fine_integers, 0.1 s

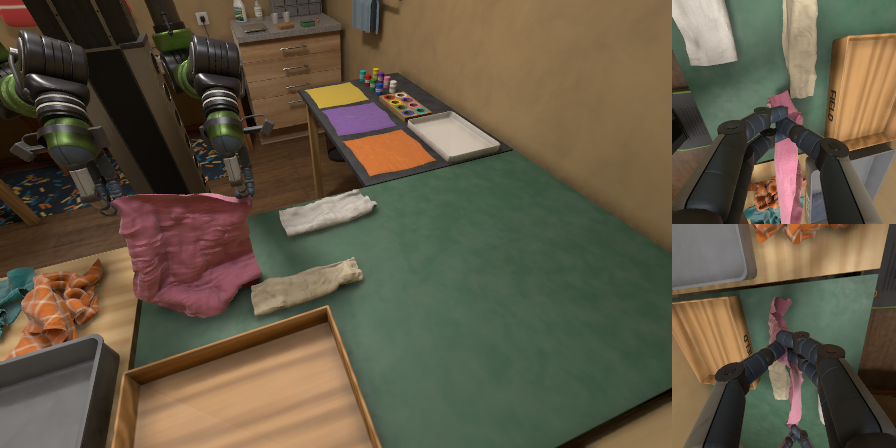R 567 83 260, 21 -1 -98, -98 1 -21, 0, tips 0 -5 145, 12 0 146, -12 5 148. L 574 312 233, 21 0 -98, 96 -17 21, 0, tips 0 0 143, 12 -5 147, -12 2 146. Base. Camera 1090 342 600, -68 21 -70, 33 94 -4
56741,8276,26022,-20964,21240,-2354,0,0,-531,14533,1151,35,14624,-1152,527,14823,57446,31170,23297,22871,19292,2440,0,0,-34,14313,1151,-462,14670,-1151,158,14567,0,0,0

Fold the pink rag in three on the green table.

54815,8366,24341,-21073,21366,-1996,0,0,2163,12763,1152,-1977,13419,-1152,-2066,13344,55719,31148,21695,23014,19416,2129,13,0,-2259,12823,1151,1653,13516,-1152,2065,13415,-2,-8,-1
